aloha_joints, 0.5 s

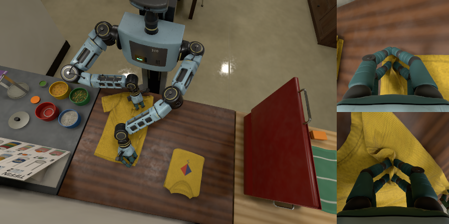R joints 66 33 -94 134 50 -84 62, 308 -22 809, 20 17 -96, 74 62 26, 0, tips 18 -8 131, 19 7 132, -19 2 130, -19 -13 130. L joints 84 -7 -111 46 -121 67 -27, 657 15 817, 56 25 -79, 0 -95 -30, 0, tips 19 3 132, 19 -7 133, -19 -9 133, -19 8 132. Torso joints 639. Base. Camera 711 149 1783, -39 2 -92, -19 98 10
[1.460, -0.129, -1.942, 0.805, -2.104, 1.171, -0.477, 0.00, 0.019, 0.003, 0.132, 0.019, -0.007, 0.133, -0.019, -0.009, 0.133, -0.019, 0.008, 0.132, 1.155, 0.577, -1.641, 2.337, 0.876, -1.474, 1.077, 0.00, 0.018, -0.008, 0.131, 0.019, 0.007, 0.132, -0.019, 0.002, 0.130, -0.019, -0.013, 0.130, 0.639, 0.000, 0.000, 0.000]

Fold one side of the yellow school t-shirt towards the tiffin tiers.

[1.503, -0.067, -1.927, 0.900, -2.092, 1.187, -0.474, 0.00, 0.019, -0.024, 0.113, 0.019, 0.034, 0.100, -0.019, 0.032, 0.102, -0.019, -0.030, 0.103, 1.226, 0.522, -1.569, 2.332, 1.021, -1.542, 0.999, 0.00, 0.019, 0.017, 0.115, 0.019, -0.033, 0.101, -0.019, -0.031, 0.104, -0.019, 0.022, 0.108, 0.639, 0.000, 0.000, 0.000]
